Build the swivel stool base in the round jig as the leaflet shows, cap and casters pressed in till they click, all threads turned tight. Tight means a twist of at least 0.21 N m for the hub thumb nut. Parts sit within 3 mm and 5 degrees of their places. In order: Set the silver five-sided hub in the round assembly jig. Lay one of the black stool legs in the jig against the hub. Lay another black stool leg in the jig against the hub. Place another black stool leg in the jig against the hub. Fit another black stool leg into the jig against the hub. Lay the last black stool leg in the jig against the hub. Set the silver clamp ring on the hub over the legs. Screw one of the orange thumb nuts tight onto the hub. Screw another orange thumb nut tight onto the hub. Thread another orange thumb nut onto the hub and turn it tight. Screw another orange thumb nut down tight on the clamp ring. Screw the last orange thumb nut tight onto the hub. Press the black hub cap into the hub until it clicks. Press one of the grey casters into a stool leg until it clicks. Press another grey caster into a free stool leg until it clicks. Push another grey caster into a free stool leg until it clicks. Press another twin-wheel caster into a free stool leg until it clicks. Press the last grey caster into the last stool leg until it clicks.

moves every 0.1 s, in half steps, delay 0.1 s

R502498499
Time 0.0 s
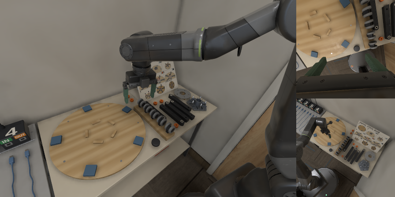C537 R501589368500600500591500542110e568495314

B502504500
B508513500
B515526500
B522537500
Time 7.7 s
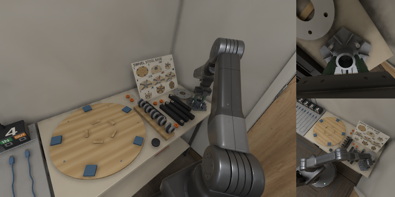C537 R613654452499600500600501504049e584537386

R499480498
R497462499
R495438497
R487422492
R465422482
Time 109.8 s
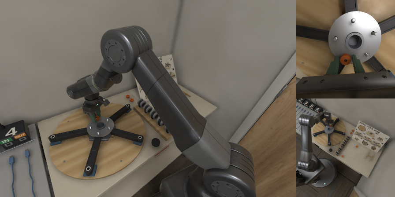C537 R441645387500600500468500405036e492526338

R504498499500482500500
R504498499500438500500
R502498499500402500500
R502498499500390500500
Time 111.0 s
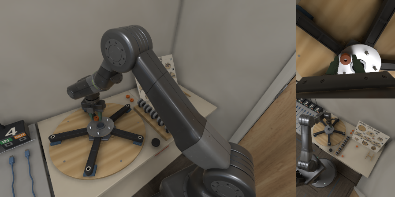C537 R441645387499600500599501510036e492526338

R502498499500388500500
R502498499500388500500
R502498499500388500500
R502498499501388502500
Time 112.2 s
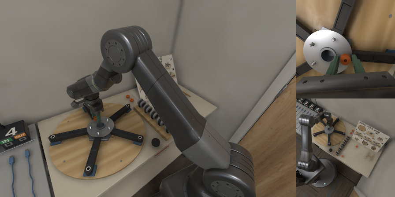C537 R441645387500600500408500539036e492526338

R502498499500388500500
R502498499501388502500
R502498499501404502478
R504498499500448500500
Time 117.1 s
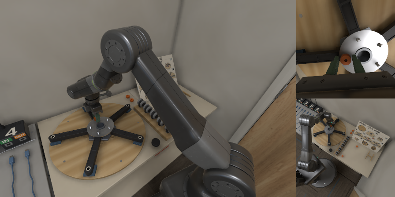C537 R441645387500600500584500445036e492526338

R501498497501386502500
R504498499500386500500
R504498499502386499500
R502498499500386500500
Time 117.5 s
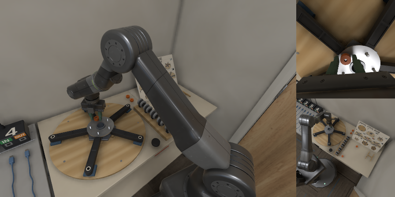C537 R441646387500600500596500528036e492526338

R502498499500386500500
R503498501501386502500
R502498499501386502500
R502498499500386500500
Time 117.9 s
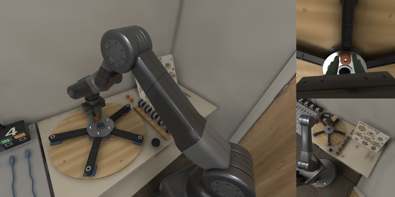C537 R441645387499600500542501591036e492526338

R502498499502386499500
R502498499502388499500
R504498499500388500500
R502498499500386500500
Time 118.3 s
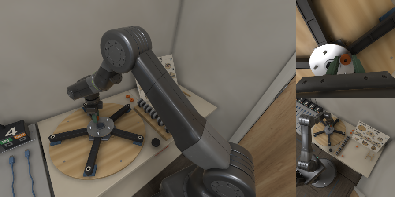C537 R441646387500600500469500595036e492526338

R502498499501386502500
R501498497501386502500
R504498499500394500478
R502498499500434500500
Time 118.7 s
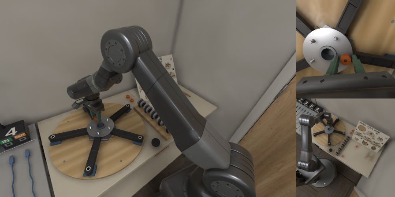C537 R441646387500600500406500535036e492526338

hold
R502498499500496500500
hold
hold
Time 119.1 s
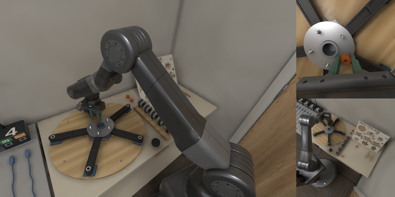C537 R441646387500600499405500531028e492526338

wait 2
R502498499500546500500
R502498499500590500500
R502498499500604500500
R502498499500604500500
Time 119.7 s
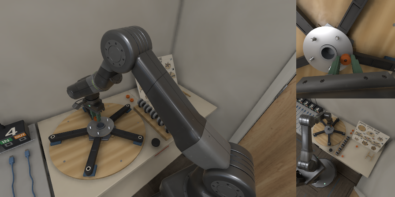C537 R441646387500600499426500568028e492526338

R502498499500606500500
R502498499500606500500
R502498499500606500500
R502498499500606500500
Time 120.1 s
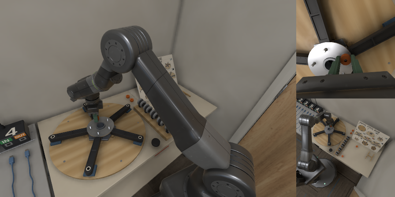C537 R441646387499600500497500600028e492526338

R502498499500606500500
R502498499500606500500
R502498499498606501500
R502498499498606501500
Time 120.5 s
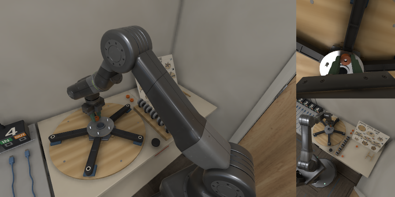C537 R441646387500600500569500572028e492526338

R502498499498606501500
R502498499498600501500
R502498499498578501500
R502498499498554501500
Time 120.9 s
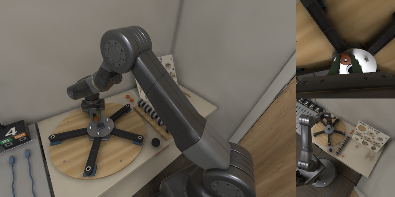C537 R441646387500600500600500506028e492526338

R502498499498544501500
R502498499500542500500
R502498499500540500500
R501498497500538500500
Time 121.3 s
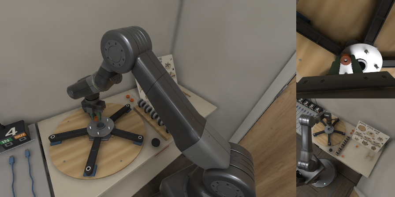C537 R441646387500600500596500473028e492526338

R501498497501530502500
R501498497501520502500
R502498499500514500500
R502498499500514500500
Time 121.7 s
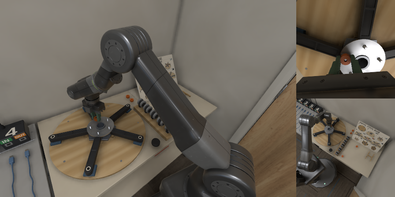C537 R441646387500600500590500455027e492526338

R502498499500516500500
R502498499500518500500
R502498499500526500500
R502498499500534500500
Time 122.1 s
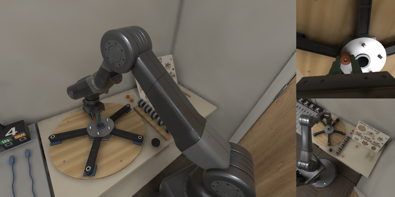C537 R441646387500600500584500446027e492526338

R502498499500532500500
R502498499500524500500
R502498499500518500500
R502498499500494500500
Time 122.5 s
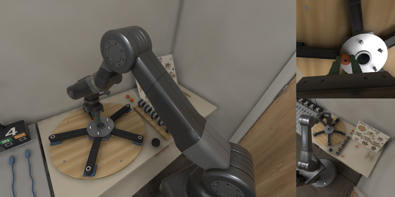C537 R441646387500600500572500431027e492526338

hold
hold
hold
hold
R502498499500498500510
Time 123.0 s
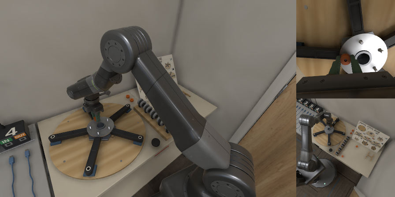C537 R441646387500600500575500434027e491526338

hold
hold
hold
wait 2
R504490499
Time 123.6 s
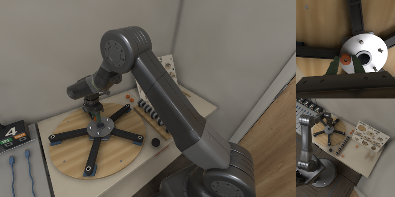C537 R441646387500600500575500434037e491526338

R504476499
R510464499500496500500
R523460501500490500500
R547462501500482500500
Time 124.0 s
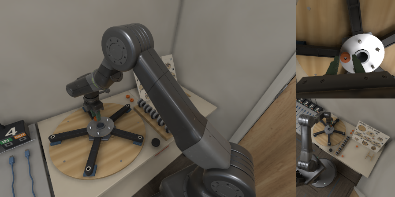C537 R443639387500600500577500437037e495522337

R577466504501472502500
R602472504500466500505
R618478505500462500500
R624484505500460500500
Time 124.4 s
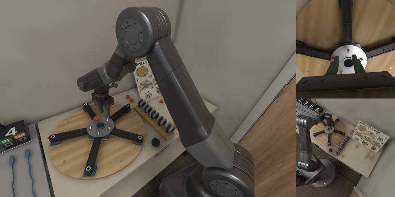C537 R463634388500600500590500457037e507511337

R626488506500460500500
R626492506499460498500
R626494506499460498500
R626498504502458499500
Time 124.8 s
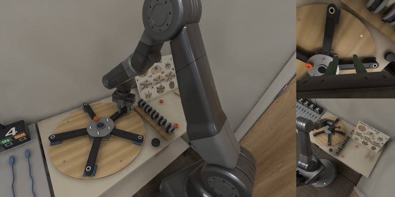C537 R490632390500600499599500487042e521503338

R626500504502458499500
R626500506499460498500
R626504506499460498500
R626506504502460499500
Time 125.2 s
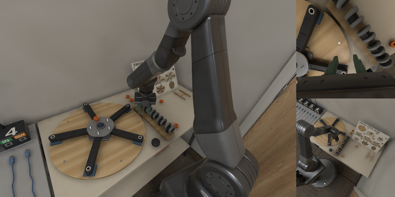C537 R518632391500600500598501518042e534498340

R626508504502460499500
R624512505499458498500
R624520505499458498500
R614526506501462497500
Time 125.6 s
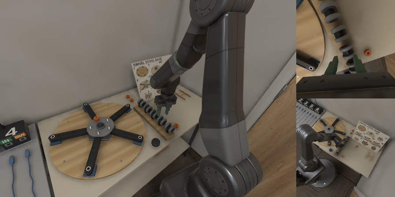C537 R545635392499600500588501547042e547497345

R597530506501468497500
R571538504500474500500
R539548502500482500500
R515550501
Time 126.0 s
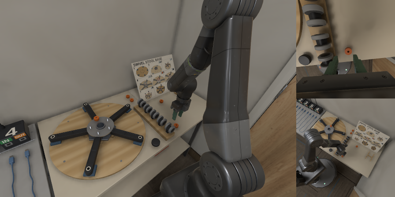C537 R561644393499600500577501563042e553502354

R504546499501498497500
R499532498
R499514498
hold
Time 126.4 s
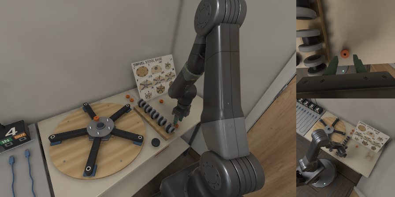C537 R561651393500600500577500564042e552506361

hold
hold
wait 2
R497500497
hold
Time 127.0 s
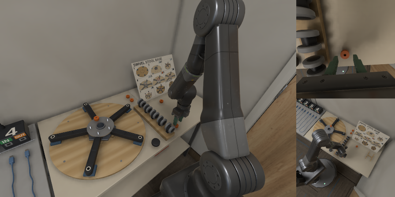C537 R561651393500600500577500564042e552506360

hold
R499498498
hold
R499500498
R499514498
R499528498
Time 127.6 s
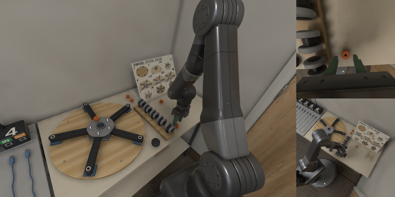C537 R561654393500600500577500564042e551507362

R500534500
R500532500500500500473
R501520497
hold
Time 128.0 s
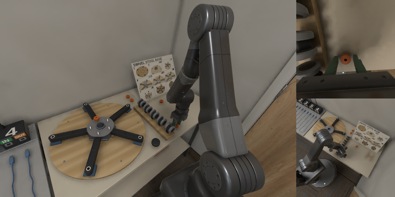C537 R561659393500600500577500564042e550512367

hold
hold
hold
R500496500
R499484498
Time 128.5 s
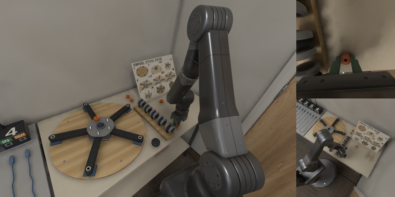C537 R561659393500600500577500564027e550512367

R499466498
R499442498
R499422498500498500500
R490422495500482500500
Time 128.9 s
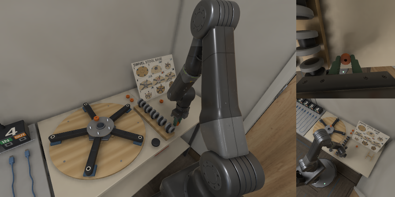C537 R561650393500600500577500564027e552504357

R473436490500462500500
R444448485500440500500
R417454477500422500500
R396462472500410500500
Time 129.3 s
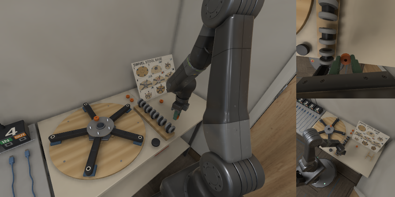C537 R552636391500600500550500587027e548496344

R386472468500406500500
R382480468498404501500
R382484468498402501500
R380488468499402503500
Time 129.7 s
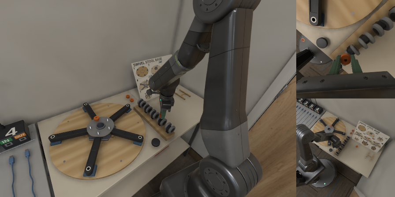C537 R527631384501600500481500598027e538494334

R380490468501402502500
R380494468501402502500
R379496466499402503500
R380500468498402501500
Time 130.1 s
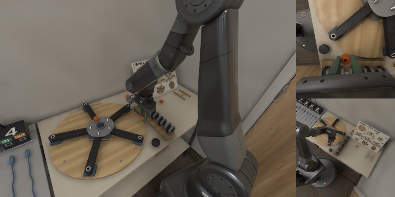C537 R498629376501600500414500552027e527496329

R380504468500402500500
R382508468501402502500
R382508468499402503500
R384514469499406503500
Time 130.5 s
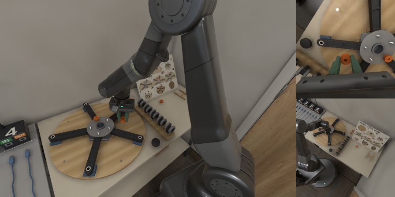C537 R475630370501600500401501489027e514502325

R389520472499410503500
R410524475501422502500
R433528482500438500500
R463530489500460500500
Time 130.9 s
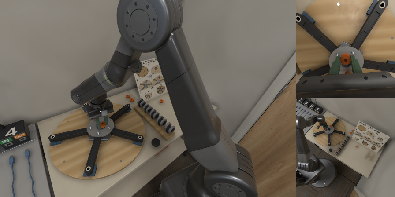C537 R453634364501600500426501432027e501510324

R486528496499478503500
R499516498
R504506499
hold
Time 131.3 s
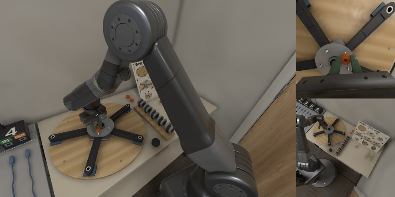C537 R449639364500600500437500422027e498512324

hold
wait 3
R504496501
hold
hold
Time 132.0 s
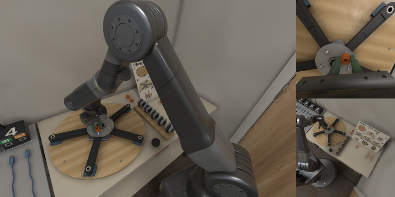C537 R449639364500600500437500422027e498512324

hold
R502506499
R502514499
R502516499
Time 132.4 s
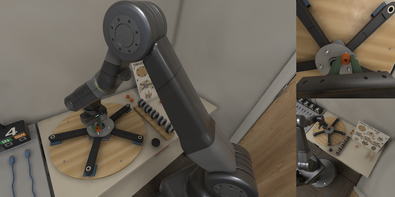C537 R449641364500600500437500422027e498513325

R502514499502500499500
R502514499
R502512499500508500500
R502506499500546500500
